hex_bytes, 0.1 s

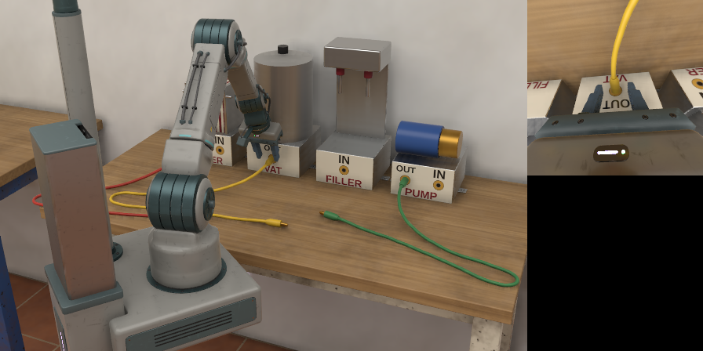R -12 824 1874, 18 91 38, -91 0 42, 44. Base. Camera 898, -1 43 90, 100 3 0

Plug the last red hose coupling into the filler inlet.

89982F71E8717F98F4993800800800
